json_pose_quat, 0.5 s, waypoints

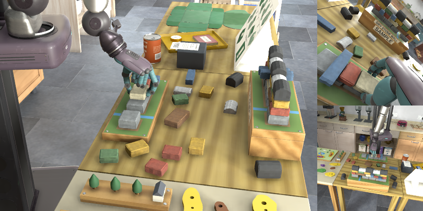R 364 -93 64, 0 0 -100, 97 -26 0, 40, tips 15 18 124, 24 73 125, 7 73 125, -10 42 56, -22 42 51. Base. Camera 332 -1174 627, 7 87 -49, 100 -8 0
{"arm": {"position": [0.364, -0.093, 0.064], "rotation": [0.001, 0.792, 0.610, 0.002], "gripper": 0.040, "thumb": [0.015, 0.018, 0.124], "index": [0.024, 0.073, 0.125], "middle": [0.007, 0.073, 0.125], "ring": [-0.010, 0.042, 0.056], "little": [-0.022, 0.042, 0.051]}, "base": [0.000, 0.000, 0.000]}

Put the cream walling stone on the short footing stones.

{"arm": {"position": [0.364, -0.094, 0.077], "rotation": [0.001, 0.792, 0.610, 0.001], "gripper": 0.071, "thumb": [0.016, 0.000, 0.124], "index": [0.024, 0.091, 0.125], "middle": [0.007, 0.092, 0.125], "ring": [-0.010, 0.039, 0.059], "little": [-0.022, 0.041, 0.055]}}
